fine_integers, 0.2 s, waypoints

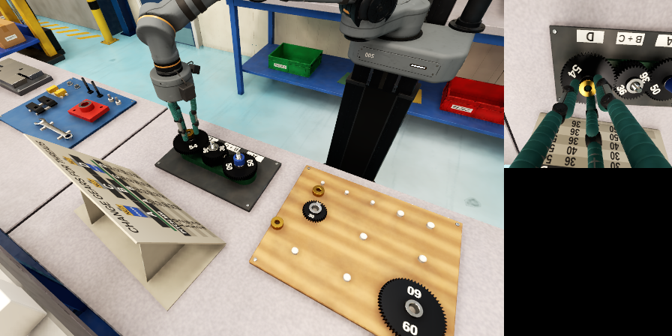R 584 -385 930, 0 -1 -100, -77 64 -1, 30. Base. Camera 947 140 1436, -52 -41 -75, -58 81 -5
58447,-38520,92961,13348,-28421,102,3002,0,0,0

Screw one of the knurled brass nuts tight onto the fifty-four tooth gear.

58545,-38534,92779,6432,-30788,184,2182,-1,-1,-1
